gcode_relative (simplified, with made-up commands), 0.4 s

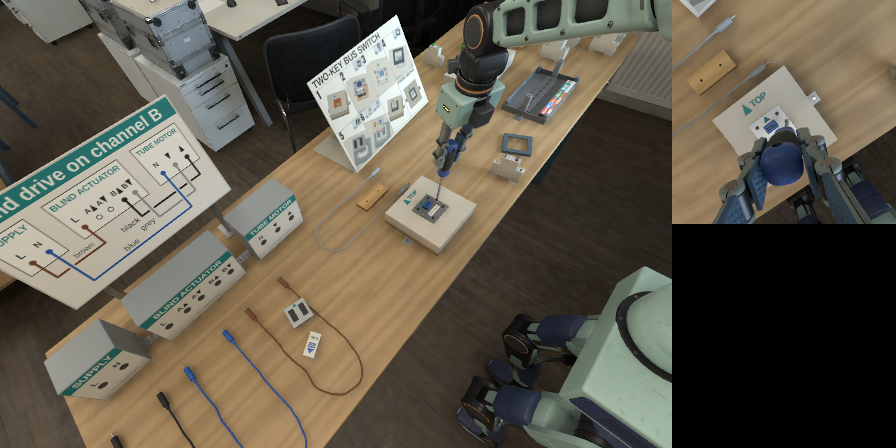R 501 -95 215, 9 -2 -100, -36 -93 -1, 31. Base. Camera 284 413 743, 45 -34 -83, -72 -68 -12

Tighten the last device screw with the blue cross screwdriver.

G91 G1 X-1.1 Y-1.1 Z-0.1 A0.1 B-0.1 C-50.2 S25.2
